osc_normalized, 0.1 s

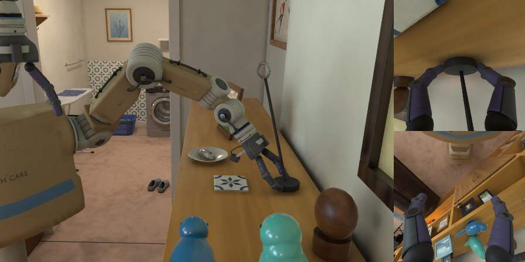R 285 8 1623, 0 0 -100, 0 100 0, 126, tips 0 -74 146, 0 74 147. L 512 573 1382, 63 23 -74, -35 94 -1, 63, tips 0 42 146, 0 -37 146. Camera 980 -194 1797, -69 66 -30, 69 72 1

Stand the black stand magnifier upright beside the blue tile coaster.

[0.000, 0.000, 0.000, 0.000, 0.000, 0.000, -1.00, 0.000, 0.000, 0.000, 0.000, 0.000, 0.000, 0.004, 0.001, 0.000, -0.001, -0.001, 0.107, 0.24, 0.000, 0.000, 0.000, 0.000, 0.000, 0.000]
